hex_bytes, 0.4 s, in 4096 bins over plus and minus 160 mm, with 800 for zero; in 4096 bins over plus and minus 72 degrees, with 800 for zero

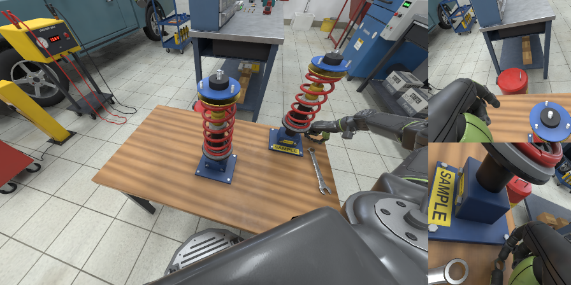R 488 563 482, 0 100 0, -69 0 73, 7, tips 18 31 106, 18 61 108, 7 45 62, -10 42 56, -22 42 51. L -99 20 295, 37 93 5, 14 -1 -99, 44, tips 15 -6 124, 15 -87 126, 6 -43 74, -10 -40 66, -22 -39 60. Base. Camera 1203, 0 77 64, 100 0 0

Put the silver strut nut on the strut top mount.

9E25A452D8027FE7C9F6F8018038108047FF8088007F58218028038157FD80480D8028077FE800800800891800800800800800800800800800800800800800800800800800800
